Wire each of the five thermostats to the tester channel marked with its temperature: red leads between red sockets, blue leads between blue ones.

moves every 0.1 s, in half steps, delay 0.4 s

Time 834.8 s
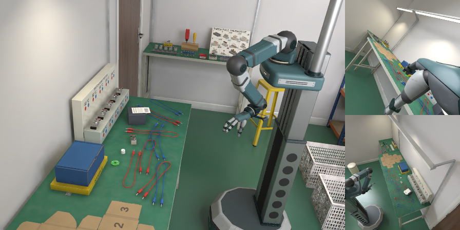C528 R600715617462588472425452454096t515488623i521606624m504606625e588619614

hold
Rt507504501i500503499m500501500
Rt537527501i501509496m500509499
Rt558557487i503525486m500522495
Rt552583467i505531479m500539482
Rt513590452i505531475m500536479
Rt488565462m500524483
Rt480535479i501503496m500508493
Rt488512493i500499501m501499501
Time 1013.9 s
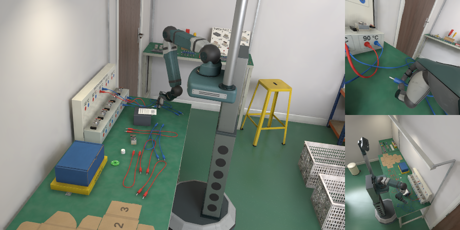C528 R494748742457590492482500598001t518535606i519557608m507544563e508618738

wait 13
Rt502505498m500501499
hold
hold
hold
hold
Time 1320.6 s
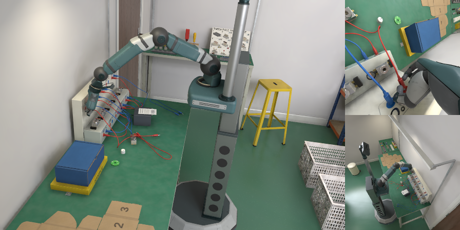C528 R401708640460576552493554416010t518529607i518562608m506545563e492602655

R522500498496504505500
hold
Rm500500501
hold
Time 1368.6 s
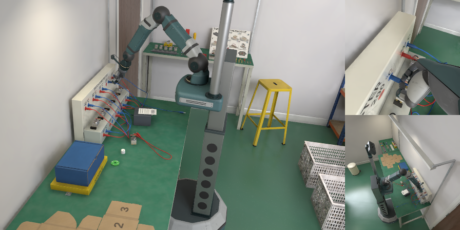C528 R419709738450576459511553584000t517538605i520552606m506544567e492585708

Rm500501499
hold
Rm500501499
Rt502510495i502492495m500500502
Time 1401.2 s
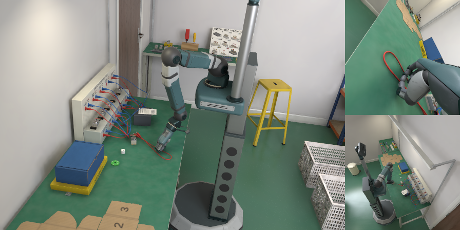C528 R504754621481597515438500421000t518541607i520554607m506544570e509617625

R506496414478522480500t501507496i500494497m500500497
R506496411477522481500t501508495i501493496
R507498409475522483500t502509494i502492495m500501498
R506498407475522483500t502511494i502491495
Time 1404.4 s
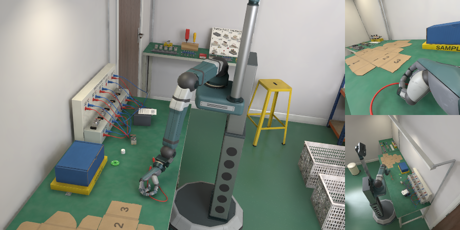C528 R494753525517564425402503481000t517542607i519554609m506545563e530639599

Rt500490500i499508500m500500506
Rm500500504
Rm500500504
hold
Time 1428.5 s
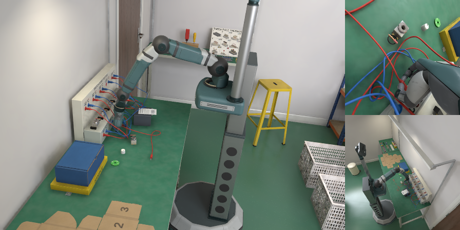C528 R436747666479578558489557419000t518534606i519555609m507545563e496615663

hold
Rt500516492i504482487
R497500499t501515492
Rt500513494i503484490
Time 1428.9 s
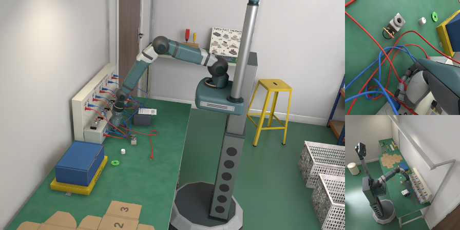C528 R433747666478578558484556419000t519534606i518555609m507545563e495616664

hold
Ri503484489
hold
hold
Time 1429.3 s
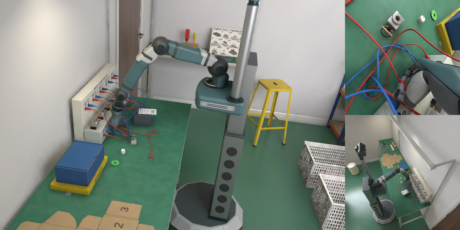C528 R432747666478578558484556419000t519535605i519555609m507545563e495617664

hold
Rt500511495i502486490m500500501
Rt500505498i501496495m500499505
Rt499498500i499506497m500499506
Rt499496501i498508498m500498508
Rt498495501i498508498m499499507
Rm499500506
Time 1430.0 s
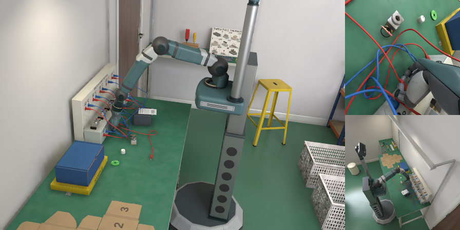C528 R432747666478578558484556419000t519535606i519555610m507545563e495617664

Ri500502500m500500502
Rt500501500i500500501m500501501
R509500499502496499500t500501500
R521502499502492499500i500499500
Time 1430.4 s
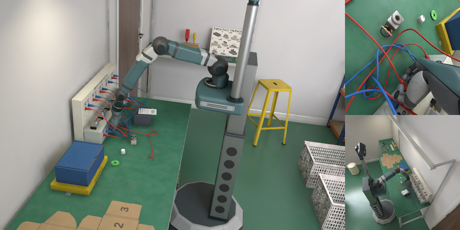C528 R431747666478578558484556419006t518531606i518562608m507543571e495617664

R522502501502492499500
R513500502502494499500
hold
R500500500500500500500
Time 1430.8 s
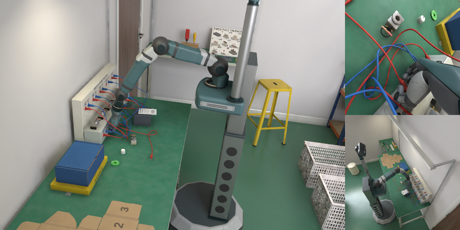C528 R432747666478578558485556419009t517530607i518564608m506543574e495616664

Ri500499500
Rt500504500i500495500
hold
Rt500504500i500495500
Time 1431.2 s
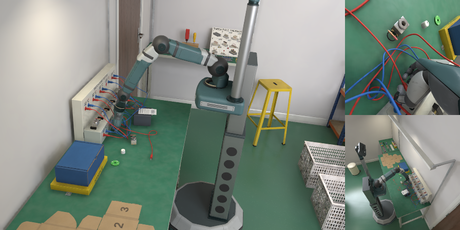C528 R435747666476578558488557419008t517530607i518564608m506543574e495615664

Ri501495500
Rt500502500i500495500
Rt500497500i500495500
Ri500495500
Ri501495499
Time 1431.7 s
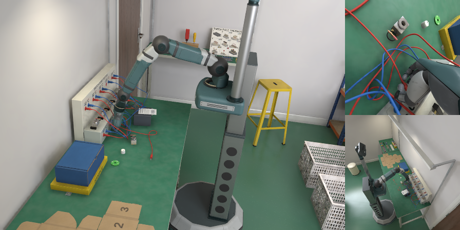C528 R435747666476578558488557419003t517534607i518560608m506543574e495615664

Ri501495499
Ri501495499
Rt501504498i501497498
Rt501510496i501493495m500500497
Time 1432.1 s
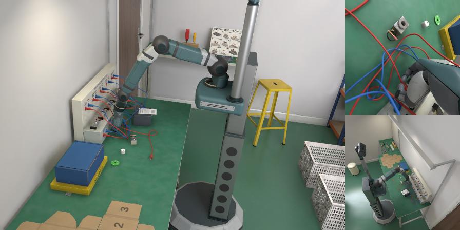C528 R435747666476578558488557419001t517533607i519554608m506543574e495615664

Rt501512495i501491494
Ri501491494m500500497
Rt501511495i501490494m500500497
Ri501490493m500500497
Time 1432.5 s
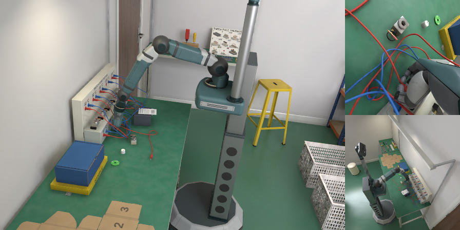C528 R435747666476578558488557419000t517532607i520550608m506543574e495615664

Rt501511495m500500497
Rt501512495i502489493m500500497
Rt501512494m500500497
R494500501i502488492m500500497
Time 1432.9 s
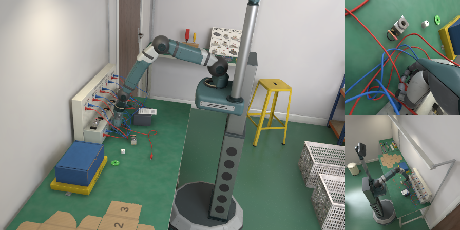C528 R435747666476578558488557419000t518535606i520550607m506544570e495615664

R485500502t501513494i502488492m500500497
R475498506t501513493
R469498507500502500500t502515492i503486490m500501498
R468496506t502516491i503485489
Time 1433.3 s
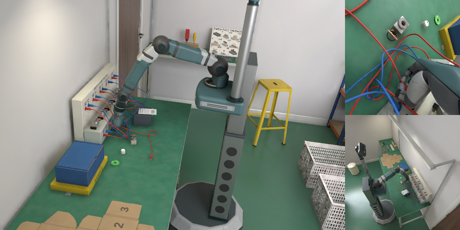C528 R435747666476578558488557419000t518536606i520550607m506544567e495615664

Rt501517491i503484489
Rt501517491
hold
R480494503
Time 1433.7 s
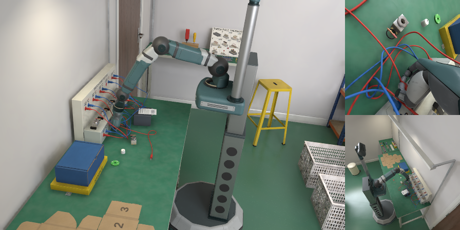C528 R433747667477578558488557419000t518536605i520550607m506544564e495617664

R486494500
R492494498499500503500
R498496497
R498496497
hold
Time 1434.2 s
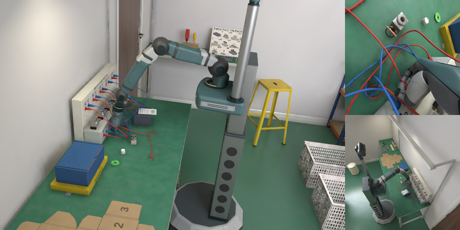C528 R433748667477578558488557419000t519537605i520550606m506545563e495617664

hold
Rt501516491i503485489
Rt501510495i502493494m500500502
Rt499498499i499507499m500499507
Rt499491502i498516501m500500507
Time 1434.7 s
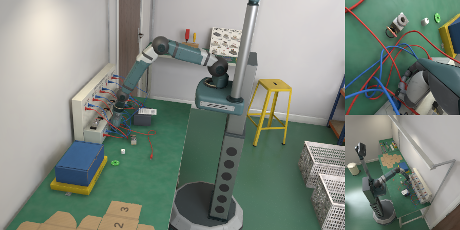C528 R433748667476578558487557419000t518537605i520550607m506545563e495616664

R497498499t499490501i498517501m500499505
Rt499490502m500500502
Rt499496501i499504501m500500502
Rt500499500m500500504
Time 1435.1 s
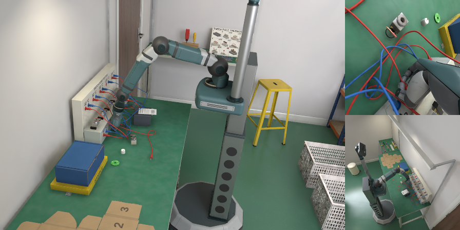C528 R433747667476578558487557419000t518537605i519551606m506544565e495616664

Rt500501500i500499500
R504500500
R506500499
R506498499
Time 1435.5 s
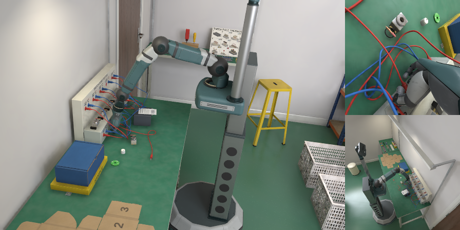C528 R433747667476578558487557419015t517526607i517568607m506544570e495616664

hold
hold
hold
hold
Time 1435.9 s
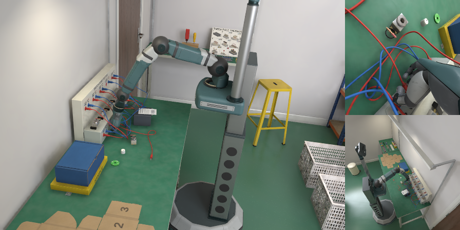C528 R433747666476578558487557419013t517527607i517567608m506544574e495616664

hold
R501502502
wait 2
R502498499i500499500
R506486494500498500500t500501499
R510470489t500505498i501495498m500500498
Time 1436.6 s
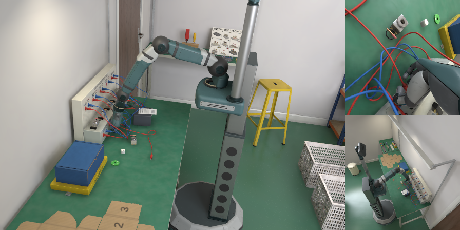C528 R434747666476578558487557419013t517527607i517567608m506544574e495616664

R516456492500498500500t500502499i500498499m499500500
R523446500t500499501i500500501m500500501
R530434507t500498501
R540424508501498497500
R554416497504488488500i500501500
